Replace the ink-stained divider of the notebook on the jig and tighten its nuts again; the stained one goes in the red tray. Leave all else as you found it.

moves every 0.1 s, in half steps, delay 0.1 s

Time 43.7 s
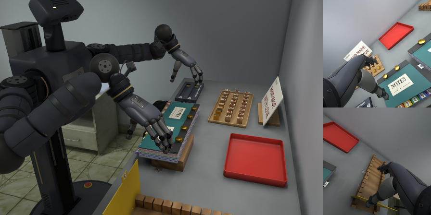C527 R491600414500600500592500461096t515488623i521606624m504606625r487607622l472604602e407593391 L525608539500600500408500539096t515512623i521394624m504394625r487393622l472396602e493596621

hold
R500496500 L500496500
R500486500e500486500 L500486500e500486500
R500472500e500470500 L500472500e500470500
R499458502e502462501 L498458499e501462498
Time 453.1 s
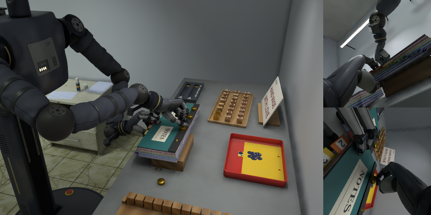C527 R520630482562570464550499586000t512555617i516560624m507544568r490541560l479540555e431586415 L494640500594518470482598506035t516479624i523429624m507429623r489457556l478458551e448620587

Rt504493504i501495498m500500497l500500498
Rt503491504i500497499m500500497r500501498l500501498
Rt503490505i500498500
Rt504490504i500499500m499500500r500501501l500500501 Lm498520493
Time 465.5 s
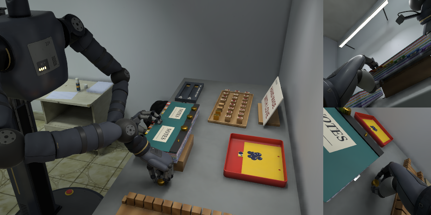C527 R498653437499600500600501496010t515529624i515565626m506543573r490540566l479539559e408591394 L495640499593519470482598506035t514478624i522428625m505428624r489457556l478458551e448619587

Rm500500497r500500497
Rt501511497i501489497m500500497r500500497l500500498
Rt501512497i501489497m500500497r500500497l500500498
Rm500500497r500500497l500500498
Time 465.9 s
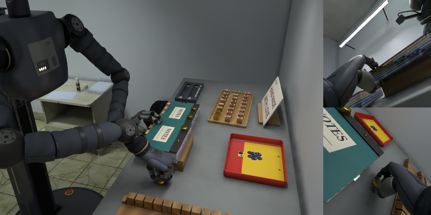C527 R498653437499600500600501496009t515530624i516564625m506543569r490540561l479540556e408591394 L495640499593519470482598506035t514478624i522428625m505428624r489457556l478458551e448619587

Ri501488497m500500497l500501498
Rt501513497m500500497r500501497l500501498
Ri502487496m500500497l500501498
R500488500r500501498l500501498
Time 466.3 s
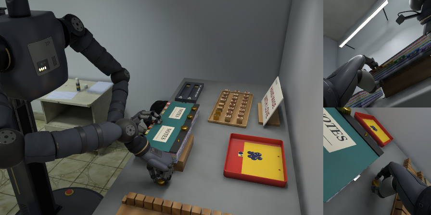C527 R498653437499600500600501496009t515530624i515564626m506544566r490541558l478541553e408591394 L495640499593519470482598506035t514478624i522428625m505428624r489457556l478458551e448619587

R502460501500496500500t501513496i502486496m500501498r500501498
R505428504500488500500t501514496
R510402507500472500500r499501499
R516394517500454500500t501514496m500501499r499502499
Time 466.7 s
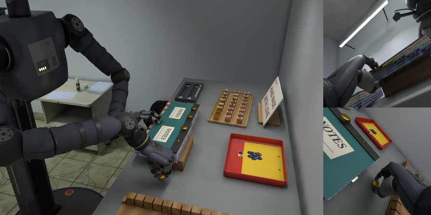C527 R499642438500600500600500502009t515530624i515564626m507544563r490542556l478542551e409584391 L495640499593519470482598506035t514478624i522428625m505428624r489457556l478458551e448619587

R523400528500438500500t501515495i503485495
R529420542500428500500t501516495i503484494
R535450561500420500500
R539474577500418500500t501517495i502483494
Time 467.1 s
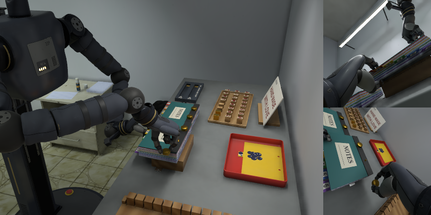C527 R503624443500600500591500541009t515530624i516563625m507545562r490543556l478542551e414576391 L495640499593519470482598506035t514477624i522428625m505428624r489457556l478458551e448619587

R541488584500418500500
R537494576500428500500t502517495
R528498557500446500500
R517500533501466498500
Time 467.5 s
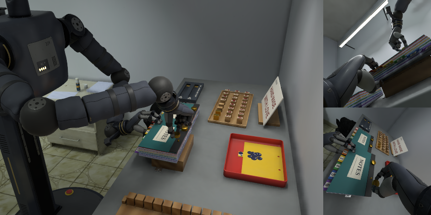C527 R512621462499600500550501587009t515530624i515563625m507545562r490543556l478542551e432576411 L495640499593519470481598506035t514477624i522428625m505428624r489457556l478458551e448619587

R507500513
hold
R498500499500500500500
hold
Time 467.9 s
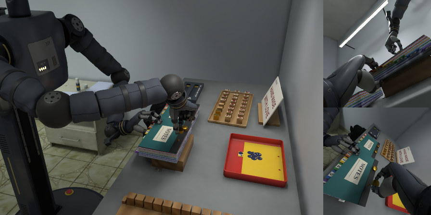C527 R514621464500600500540500591009t515530624i515563625m507545562r490543556l478542551e434576414 L495640499593519470482598506035t514477624i522428625m505428624r489457556l478458551e448619587

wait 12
Li499523493
hold
hold
hold
hold
hold
hold
hold
hold
hold
hold
R500514500
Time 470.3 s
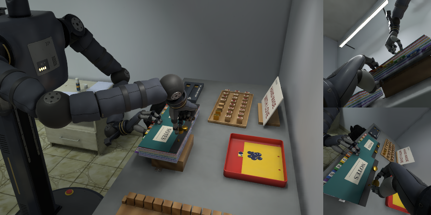C527 R514621464500600500540500591009t515530624i515563625m507545562r490543556l478542551e434576414 L495640499593519470481598506035t514477624i523428625m505428624r489457556l478458551e448619587

R497530501e498508499
R496534501
R497528501
R498520499
